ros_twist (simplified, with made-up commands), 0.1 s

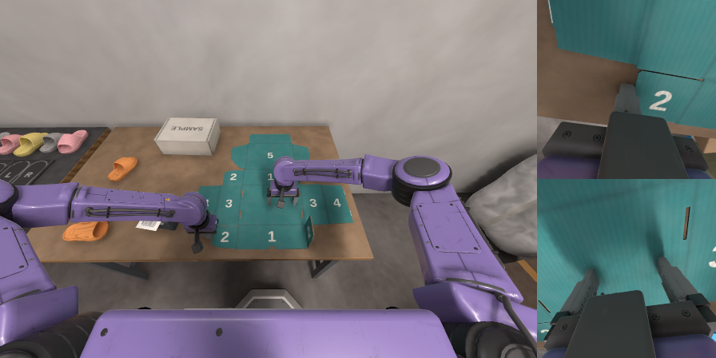R 503 -56 15, 1 0 -100, 0 -100 0, 93. L 363 220 12, 0 0 -100, 0 -100 0, 0. Base. Head 0 53. Camera 121 0 671, 61 0 -79, 0 -100 0

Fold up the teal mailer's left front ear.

right_twist: {linear: {x: 0.000, y: 0.000, z: 0.000}, angular: {x: 0.00, y: 0.00, z: 0.00}}
right_gripper: {position: 0.094}
left_twist: {linear: {x: 0.000, y: -0.004, z: 0.030}, angular: {x: 0.00, y: 0.00, z: 0.00}}
left_gripper: {position: 0.000}
cmd_vel: {linear: {x: 0.000, y: 0.000}, angular: {z: 0.00}}
head: {pan: 0.00, tilt: 0.00}
